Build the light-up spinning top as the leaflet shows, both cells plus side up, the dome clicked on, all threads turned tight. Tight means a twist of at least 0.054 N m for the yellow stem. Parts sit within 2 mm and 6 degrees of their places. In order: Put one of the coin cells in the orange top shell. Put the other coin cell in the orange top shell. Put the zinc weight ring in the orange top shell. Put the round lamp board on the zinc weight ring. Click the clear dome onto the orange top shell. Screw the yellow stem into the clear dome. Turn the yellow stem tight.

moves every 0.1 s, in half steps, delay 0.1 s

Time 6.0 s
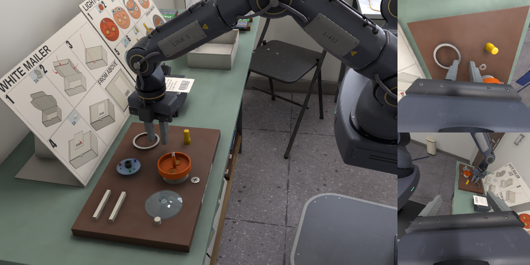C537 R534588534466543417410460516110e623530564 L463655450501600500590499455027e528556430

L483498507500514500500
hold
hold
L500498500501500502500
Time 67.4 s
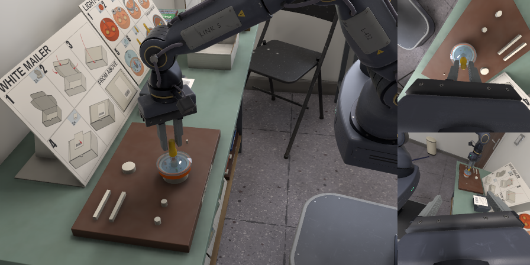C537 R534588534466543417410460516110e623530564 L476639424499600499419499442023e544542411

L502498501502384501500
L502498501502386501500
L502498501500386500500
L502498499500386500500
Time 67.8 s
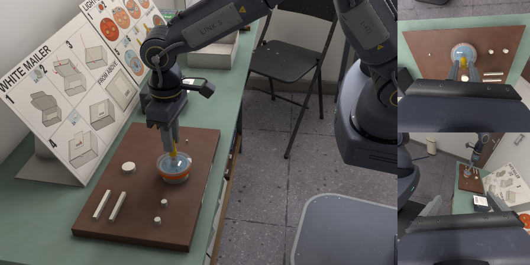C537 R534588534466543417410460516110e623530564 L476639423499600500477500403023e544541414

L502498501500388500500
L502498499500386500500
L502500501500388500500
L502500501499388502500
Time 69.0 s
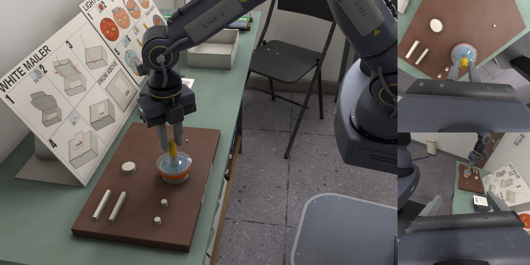C537 R534589534466543417410460516110e623530564 L476639424500600499583501556023e543539430

L502498501502386501500
L502500499500388500500
L502500501500392500500
L502498499499434502500
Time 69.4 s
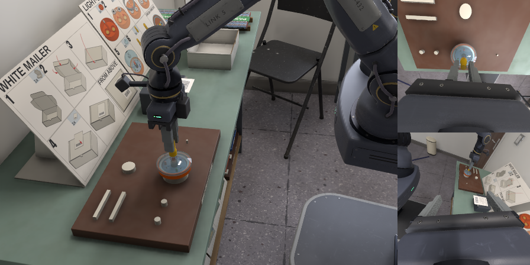C537 R534588534466543417410460516110e623530564 L476639424500600500516500599023e543540437

L502498499499474502500
L502498499500496500500
hold
hold
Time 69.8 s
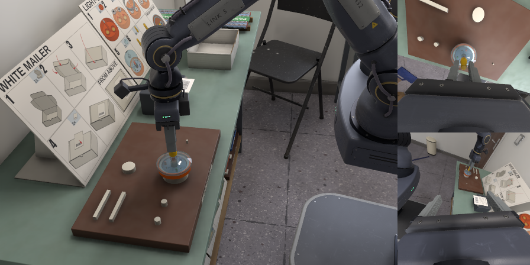C537 R534588534466543417410460516110e623530564 L476639424500600500495500600023e542540440

L502498501500500500477
hold
hold
hold
hold
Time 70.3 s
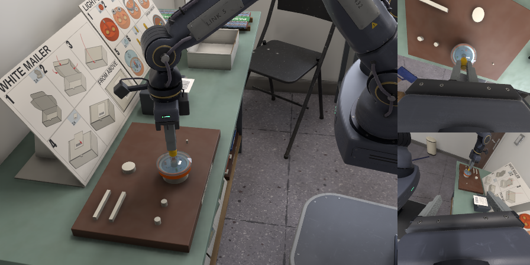C537 R534588534466543417410460516110e623530564 L476638424500600500495500600012e542540440

hold
L502500501500504500500
L502504501500516500500
L502506499500534500500
L502508499500566500500
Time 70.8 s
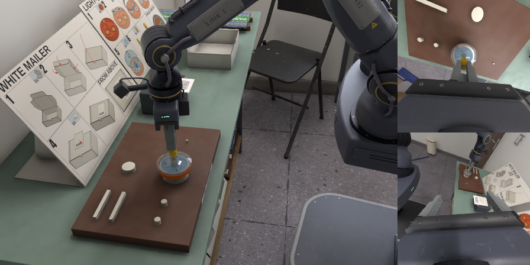C537 R535588534466543417410460516110e623530564 L476638424500600500503500600012e542540439

L502508499500594500500
L502508499500610500500
L502508499500612500500
L502508499500616500500
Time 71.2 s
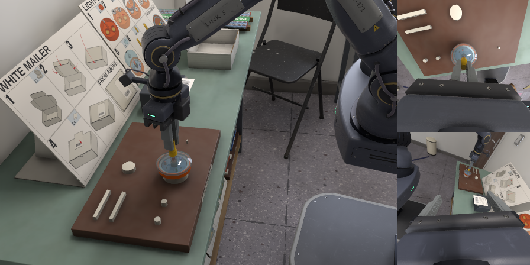C537 R535589534466543417410460516110e623530564 L476639424500600500563500577012e543540432

L502508499499612502500
L501508498499614502500
L501508498500614500500
L501508498500614500500
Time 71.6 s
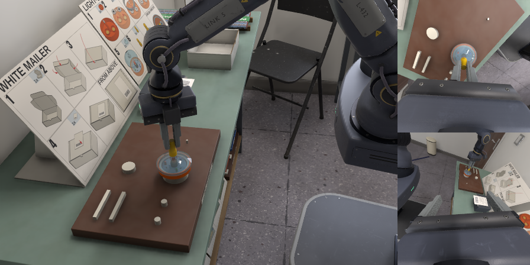C537 R535589534466543417410460516110e623530564 L476639424499600500598501519012e543539428

L501508498500614500500
L500508500499616502500
L500508500500612500500
L500508500500614500500
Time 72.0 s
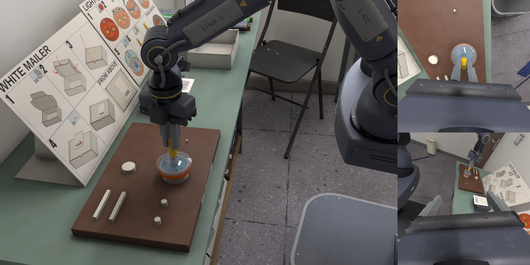C537 R535588534466543417410460516110e623530564 L476639424500600500582500443012e544540422

L501508498500612500500
L502508499501614502500
L500508500502616501500
L500508500500614500500
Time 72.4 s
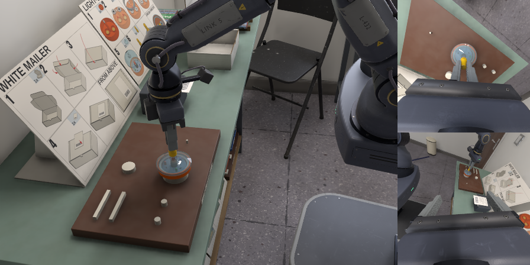C537 R534589534466543417410460516110e623530564 L476639424500600500517500401012e544541417

L500508500500612500500
L502508501501612502500
L502508501501614502500
L502508501500614500500
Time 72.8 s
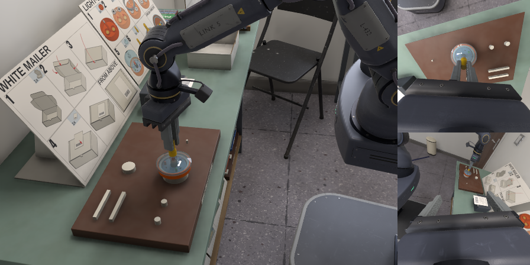C537 R535588534466543417410460516110e623530564 L476639424500600500441500419012e544542412

L502508501500614500500
L502508501500614500500
L502508501500614500500
L502508501500612500500
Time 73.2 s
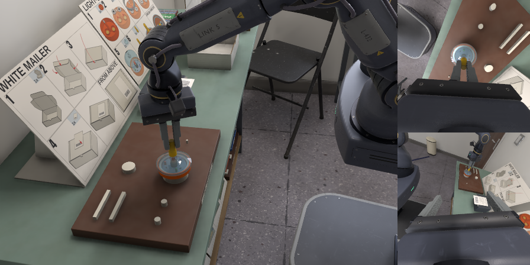C537 R534588534466543417410460516110e623530564 L476639423500600499400500495012e544544407

L502508501502614501500
L502508501500616500500
L502508501500614500500
L502508501500612500500
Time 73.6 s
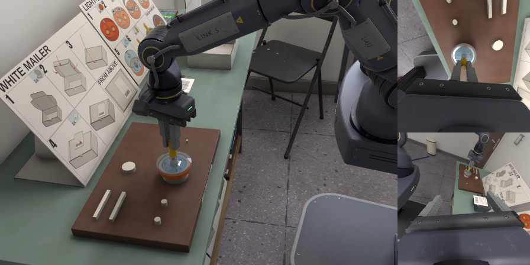C537 R534588534466543417410460516110e623530564 L476639424500600499427501568012e544546403

L502508501500614500500
L502508501500614500500
L502508501500604500500
L502508499502570501500
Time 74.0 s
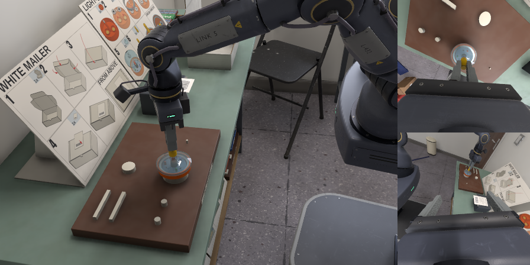C537 R534588534466543417410460516110e623530564 L476639424500600499497501600012e544548399

hold
L502508499500506500500
hold
L502506501500500500510
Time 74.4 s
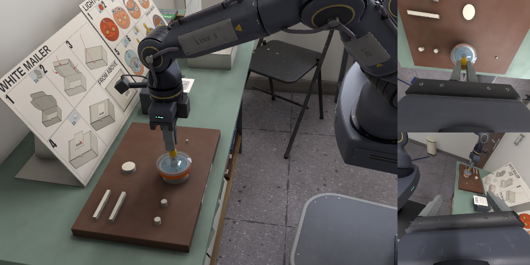C537 R534588534466543417410460516110e623530564 L476639424500600500518501598012e544549399

L502504501
L502500501
hold
L504496499500492500500
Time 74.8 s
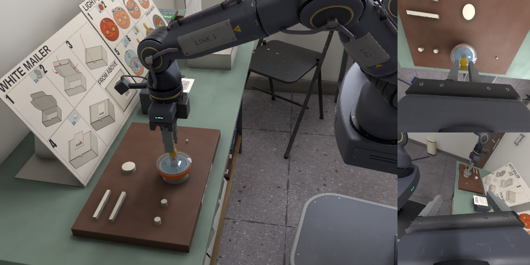C537 R534589534466543417410460516110e623530564 L476639424500600500518500598022e543549399

L504498499500456500500
L502498499500414500500
L500498500499390502500e500492515
L502498501499384502500
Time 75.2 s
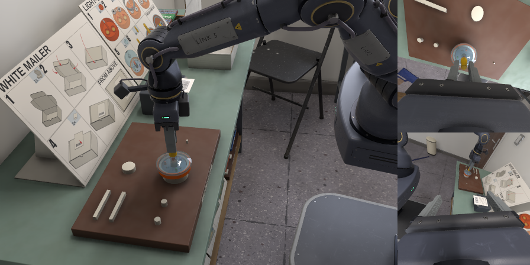C537 R534588534466543417410460516110e623530564 L476639423500600500489500599022e544548400

L502498501500386500500
L502498501500386500500
L502498501500386500500
L502498501500384500500
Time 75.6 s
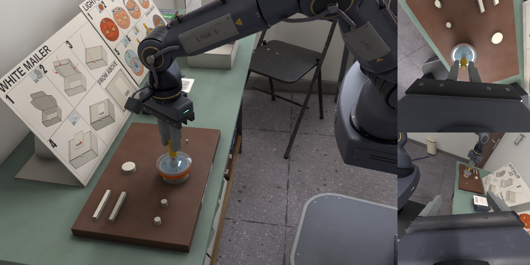C537 R534588534466543417410460516110e623530564 L476639424500600500414500551022e544545405

L502498501500386500500
L502498499500382500500
L502498499500386500500
L502498501500384500500
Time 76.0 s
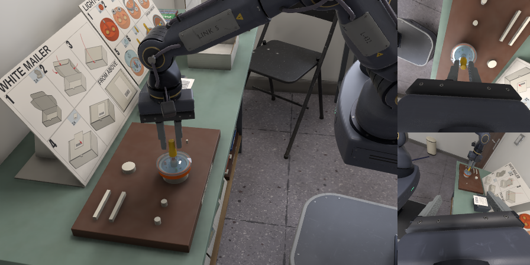C537 R534588534466543417410460516110e623530564 L476639424500600500401500484022e544544408

L502500501499386502500
L502500501499386502500
L502498501500386500500
L502498501500386500500
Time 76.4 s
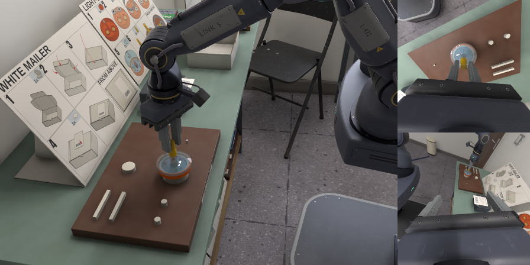C537 R534588534466543417410460516110e623530564 L476639424500600500453500412022e544542414

L502498499500386500500
L502498499502386501500
L502498501502386501500
L502500501500386500500
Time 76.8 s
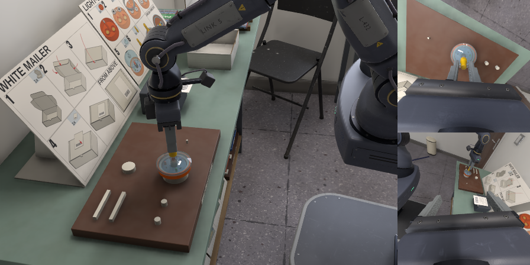C537 R534588534466543417410460516110e623530564 L476639424499600500531501405022e544540419

L502500501500384500500
L502498501500386500500
L502498501500384500500
L502498501500386500500e497498522
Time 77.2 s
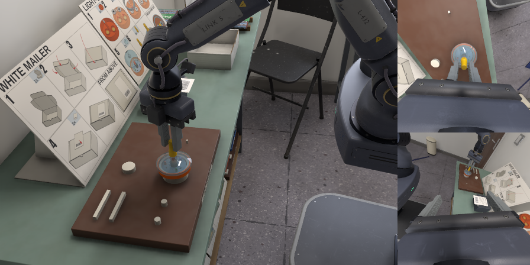C537 R534588534466543417410460516110e623530564 L476639424500600500591500458022e543540425

L502498499500386500500
L502498499500384500500
L502498501499386502500
L502498501499386502500
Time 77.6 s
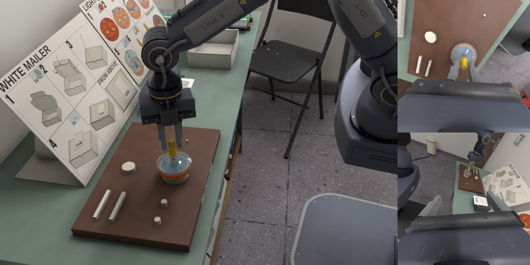C537 R534588534466543417410460516110e623530564 L476639424500600500596500528022e543539428

L502500499500388500500
L502500499500384500500
L500498500500386500500
L502498501500392500500
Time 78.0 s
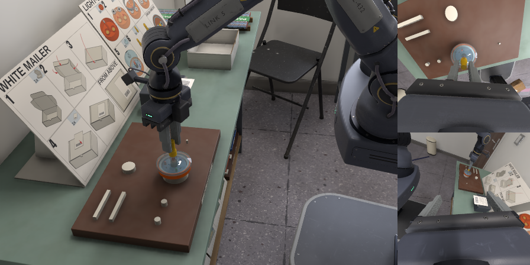C537 R534589534466543417410460516110e623530564 L476639423500600500547500588022e543540435

L502498501499432502500
L502500499499470502500
L502498499
hold
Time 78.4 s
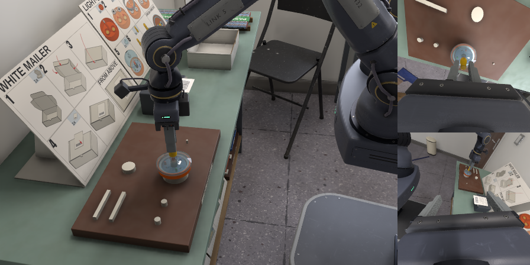C537 R534588534466543417410460516110e623530564 L476639424499600500496500600022e542540440

L502498501500502500478
hold
hold
hold
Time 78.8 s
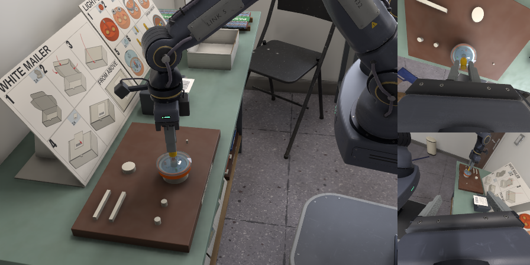C537 R534588534466543417410460516110e623530564 L476639424499600500497500600013e542540440

L502500499500502500500
L502502499500516500500
L502506499500534500500
L502506499500566500500
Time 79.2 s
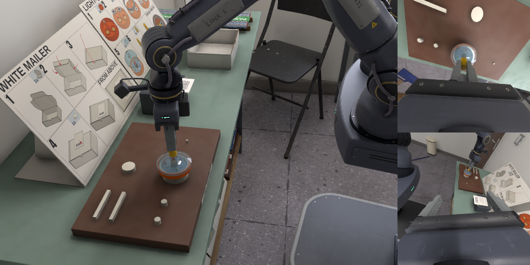C537 R534588534466543417410460516110e623530564 L476639424499600500504500600013e542540439

L502508501498594499500
L502508499498610499500
L502508499498614499500
L502508499500612500500
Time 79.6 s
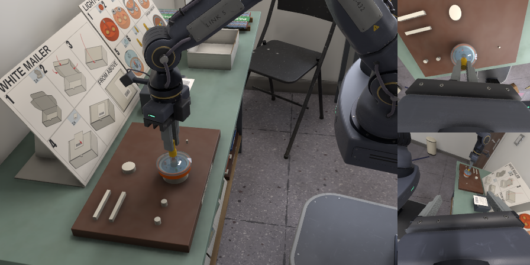C537 R535589534466543417410460516110e623530564 L476639424499600500564501577013e543539433

L502508499498612499500
L502508499498616499500
L502508499498614499500
L502508499498612499500
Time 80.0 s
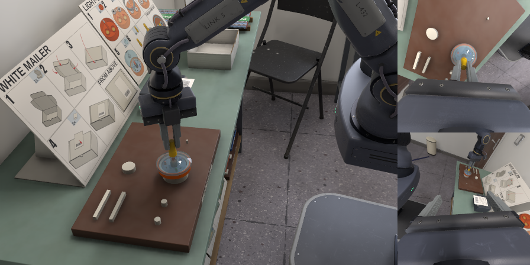C537 R535589534466543417410460516110e623530564 L476639424499600500600501508013e543539426

L502508499498614499500
L501508498498616499500
L501508498498614499500
L501508498500614500500
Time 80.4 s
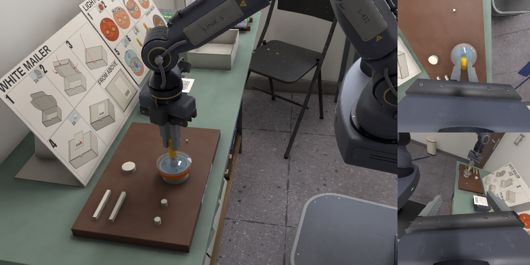C537 R535588534466543417410460516110e623530564 L476639424500600500582500443013e543540422

L501506498499614502500
L500508500499614502500
L500508500498614501500
L500506500499614502500
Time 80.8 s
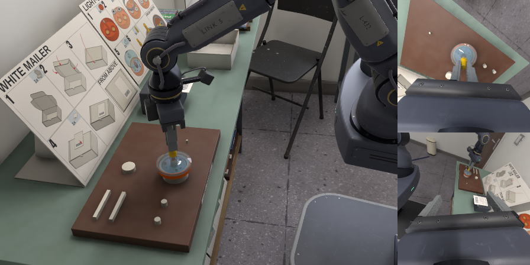C537 R535588534466543417410460516110e623530564 L476639424500600500516500401013e544541417

L500506500499616502500
L502506501500612500500
L502506501500614500500
L502506501499614502500
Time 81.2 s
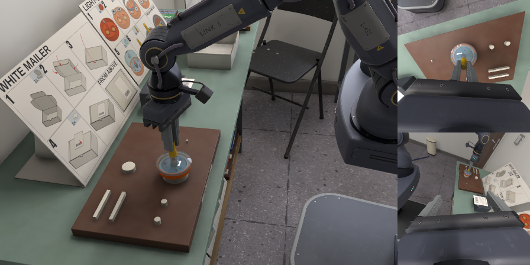C537 R534589534466543417410460516110e623530564 L476639424500600500433500425013e544542411

L502508501499614502500
L502506501500614500500
L502506501500614500500
L502506501500614500500
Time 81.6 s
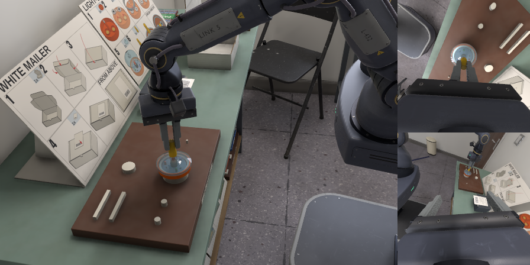C537 R534588534466543417410460516110e623530564 L476639424500600500400500496013e544544407

L502506501500612500500
L502506501500612500500
L502506501500612500500
L502506501500612500500
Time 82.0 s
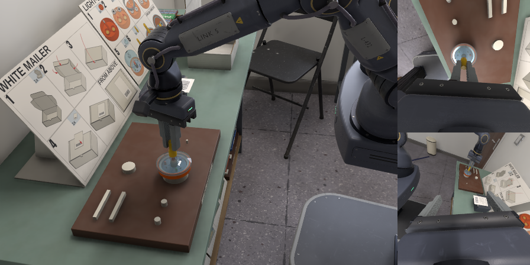C537 R534588534466543417410460516110e623530564 L476639424500600500421500561013e544546404

L502506501500616500500
L502506501500614500500
L502506501500606500500
L502506501500572500500
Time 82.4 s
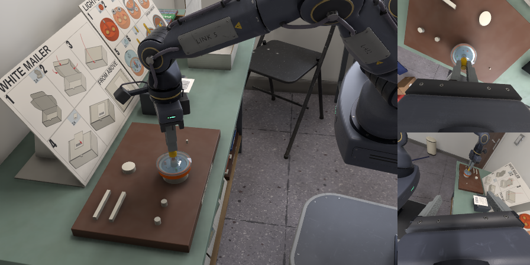C537 R534588534466543417410460516110e623530564 L476639424500600500497500600013e543548399

hold
hold
hold
L502504499499500502510
L502500499
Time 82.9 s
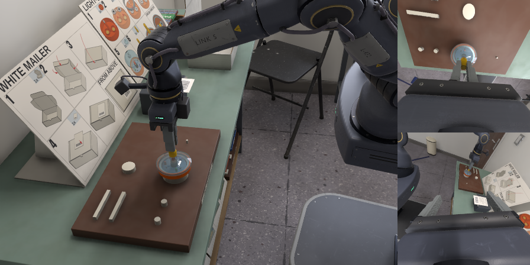C537 R534588534466543417410460516110e623530564 L476639424500600500518500598013e543549399

hold
L502500501500494500500
L502500501500456500500
L502500501500414500500
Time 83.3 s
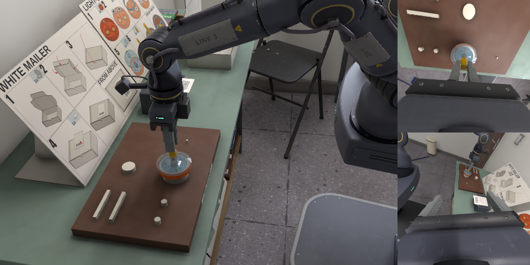C537 R534588534466543417410460516110e623530564 L476639423500600500517500599023e544549399

L502498501499390502500
L502498501499388502500
L502498501500386500500
L501498498500386500500
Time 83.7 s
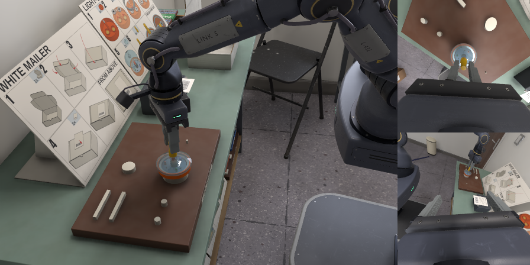C537 R534588534466543417410460516110e623530564 L476640424500600500442500582023e544546403

L502498499500384500500
L502498501500388500500e497496516
L504498501500386500500
L502498501500384500500
